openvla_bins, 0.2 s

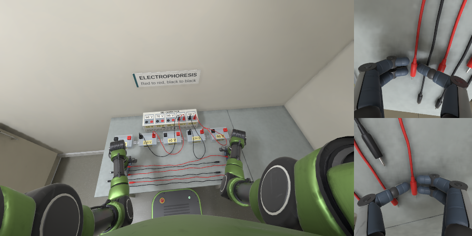R 361 285 965, 1 52 85, 17 -84 51, 13, tips 0 -15 128, 12 15 131, -12 15 130. L -335 340 925, -1 50 87, 10 86 -50, 14, tips 0 16 130, 12 -15 131, -12 -16 131. Base. Camera 1782, 0 -55 -84

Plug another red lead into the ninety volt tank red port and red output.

128 128 128 128 128 128 29 128 128 128 128 128 128 128 128 128 128 130 131 128 128 128 28 128 128 128 128 128 128 128 128 128 128 128 128
